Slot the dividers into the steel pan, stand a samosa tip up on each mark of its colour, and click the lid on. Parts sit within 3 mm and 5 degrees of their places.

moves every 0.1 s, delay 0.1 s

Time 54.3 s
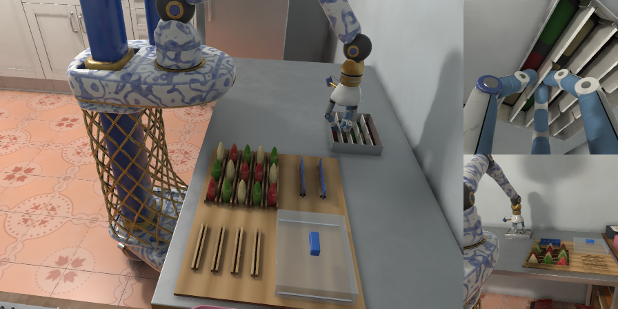C536 R589649490500600498599500489008t500486646i509507646m490506645e540528521

Rt500499500
R500498500
R500498500m499500500
R500498500
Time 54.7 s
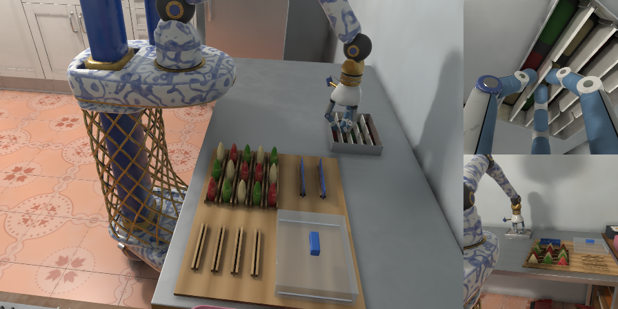C536 R589648490500600498599500489012t500486646i512507646m488507647e540528521

R500494500
R500487500
R499475499t500497500i503501500m497502500e493487506
R498462498
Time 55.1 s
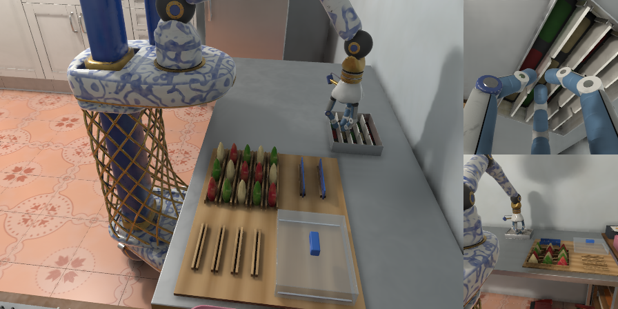C536 R589645490500600498599500489013t500486646i512507646m487507647e539526522

R492462489
R482475472
R474489459501500501500
R470496454
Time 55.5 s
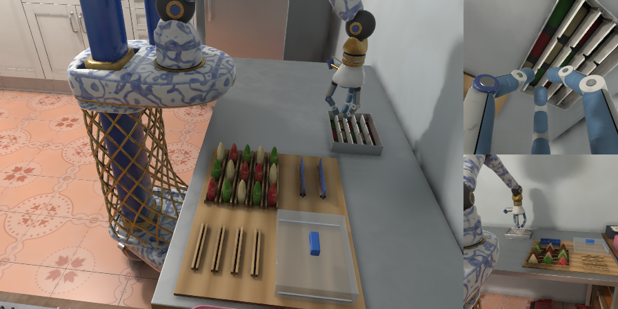C536 R586632485500600498599499489019t500483646i515508646m485509647e533517521

R469499453
R468500453
R469500453500501500500
R469500453
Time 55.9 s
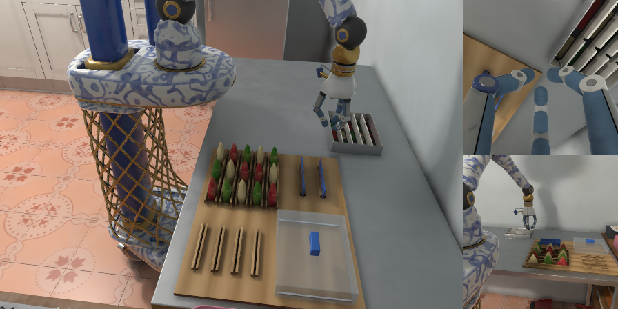C536 R573631466500600499599500489019t500483646i515508646m485509647e529514508

R469500453e493501473
R469500453e493503473
R470503455e493505471
R472508458500500500500e494508471
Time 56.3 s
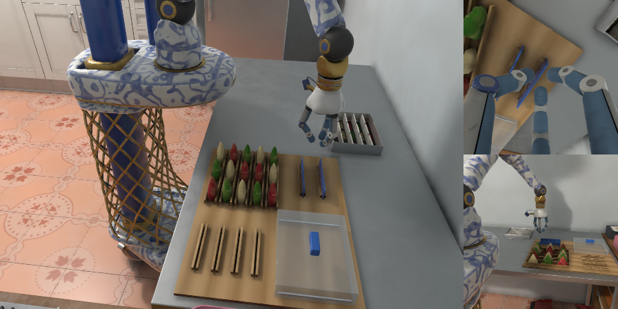C536 R560631446500600500599500488019t500483646i515508646m485509647e526514496

R480513470
R491517486
R498515497
hold
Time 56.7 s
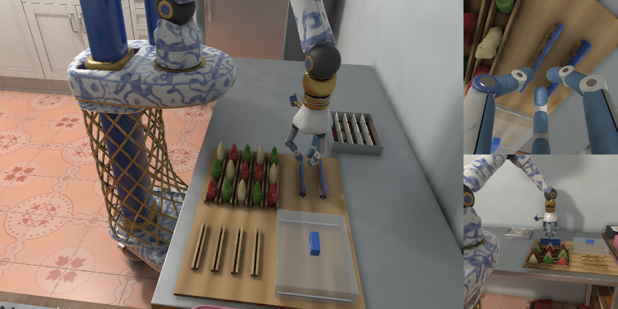C536 R551636434500600500599500488019t500483646i515508646m485509647e524518487

hold
hold
hold
R500508499
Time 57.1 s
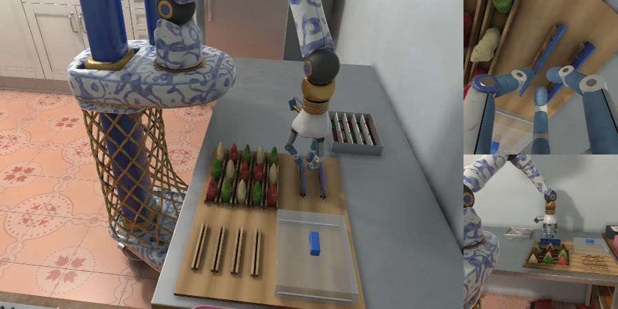C536 R551638434500600500599500488019t500483646i515508646m485509647e525519486

R500516499t500502500i498499500m503498500
R500519499t500505500i496498500m504497500
R500518500i496498500m504497500
R500511500t500505500i496498500m505497500
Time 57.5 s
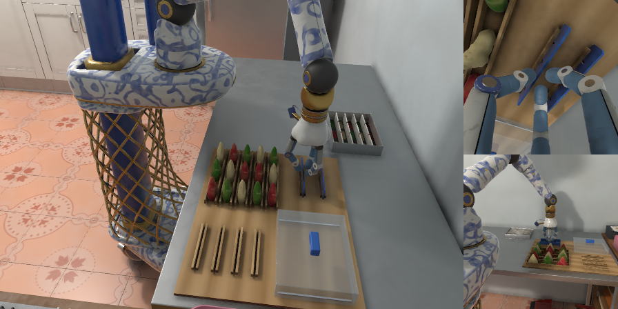C536 R551644433500600500599500488014t500486646i513507647m487507647e526522484

Rt500505500i496498500m505498500
Ri496498500m505498500
Rt500499500i495497500m501499500
Ri495497499
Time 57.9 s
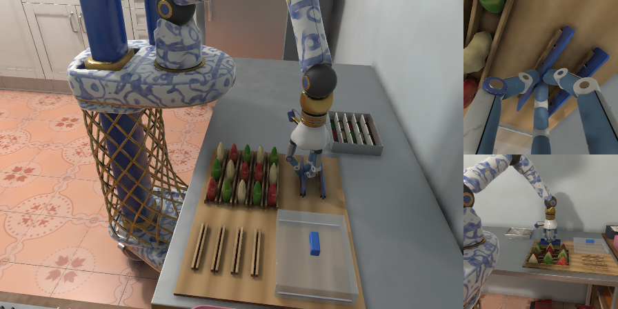C536 R551646433500600500599500488006t500489647i509506647m491506648e527524483

Ri495496499
Rt500507497i494496496m508495496
Rt500517492i485491489m519489488
R500499500t500524486i477486480m527485479
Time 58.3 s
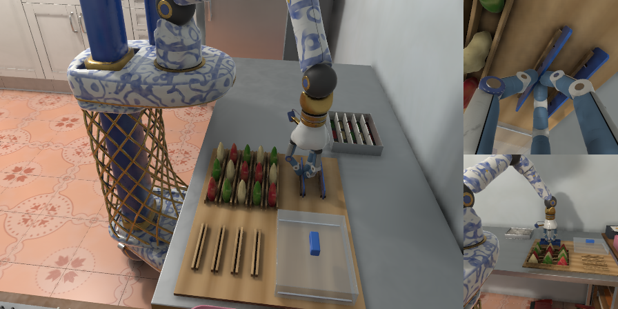C536 R551646433500600500599500488002t500488647i506504647m492504647e527523483

R500492500t500524485i475484478m527484477
R500482500
R500469500t500522486
R501460502500502501500
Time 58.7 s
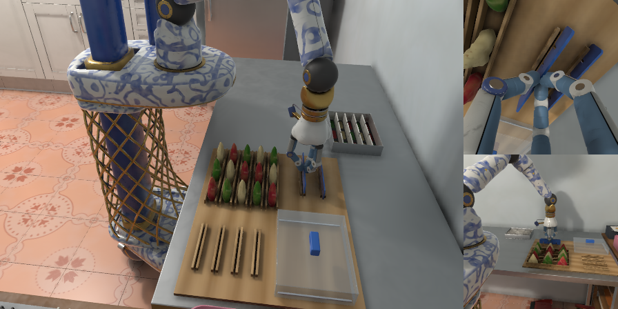C536 R551641433500600500599500488000t500491646i505504646m494504646e526521484

R507463510501507501500
R514473518501513500500i475485478
R518486523501516500500
R519495526501518501500
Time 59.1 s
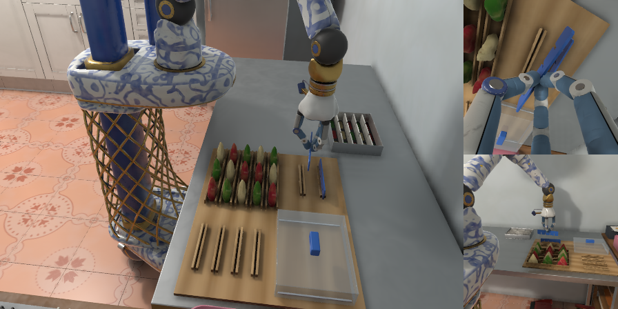C536 R555628438500600500597500475000t500491646i505504645m494504646e523513491

R520499527500519501500
R521500527500519500500
R520500527501518500500e511505522
R520500526501518500500
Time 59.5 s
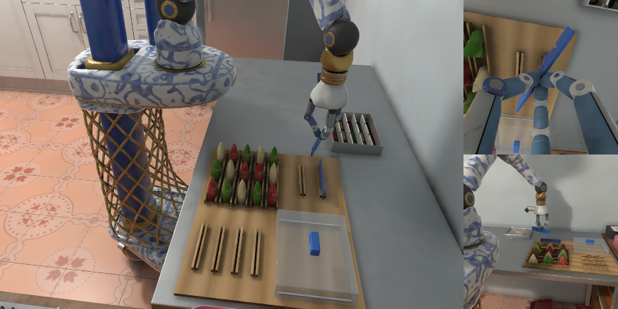C536 R564627449499600501587501450000t500491646i505504645m494504646e527514501

R520500526501518500500
R520500526501519500500
R519500526501519500500
R520500526500518500500
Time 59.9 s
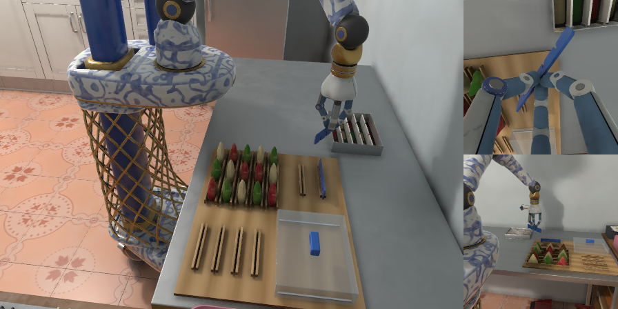C536 R572627460499600502570502428000t500491646i505504645m494504646e531516509

R520500527500518500500
R520500527501518500500
R519500526501519500500
R520499526501519500500
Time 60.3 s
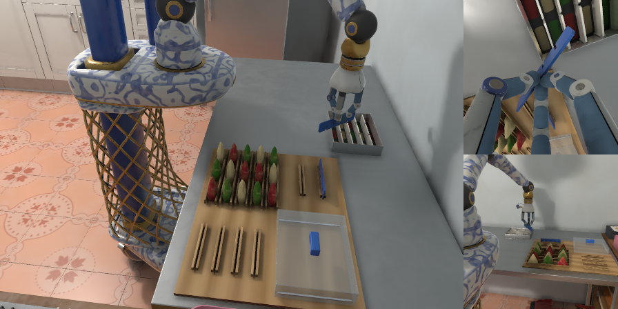C536 R580627471499600502548502413000t500491646i505504645m494504646e534518518

R520500526501519500500
R520500526501518500500e505511520
R519500527500518500500
R519500527500518500500
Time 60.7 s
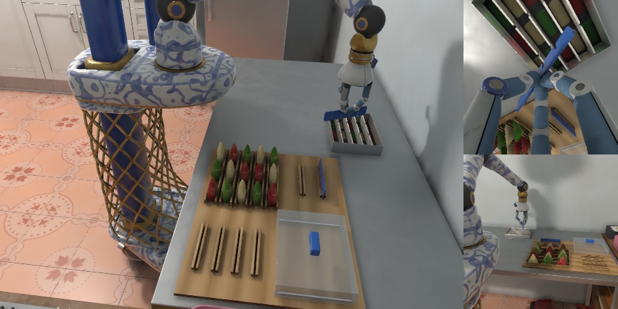C536 R589627482499600503523503403000t500491646i505504645m494504646e536522525

R520500526501519500500
R519502525501518500500
R516511522501515500500
R512520517500512500500
